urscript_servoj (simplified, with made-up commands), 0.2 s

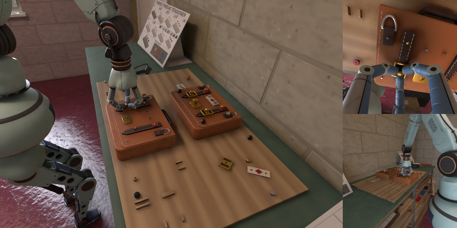R joints 50 22 117 10 36 68, 260 -331 78, 0 0 -100, -59 -81 0, 11, tips 0 -12 133, 12 7 133, -12 7 133. Torso joints 279. Base. Camera 2 -853 503, 52 58 -63, 76 -65 3
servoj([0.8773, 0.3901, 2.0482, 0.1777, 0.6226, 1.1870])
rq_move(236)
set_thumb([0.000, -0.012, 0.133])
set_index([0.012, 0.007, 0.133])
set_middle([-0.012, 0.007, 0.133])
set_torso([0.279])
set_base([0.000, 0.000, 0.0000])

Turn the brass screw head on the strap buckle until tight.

servoj([0.8777, 0.3926, 2.0478, 0.1778, 0.6203, 1.3236])
rq_move(255)
set_thumb([0.000, 0.000, 0.123])
set_index([-0.006, -0.003, 0.117])
set_middle([0.006, -0.004, 0.117])
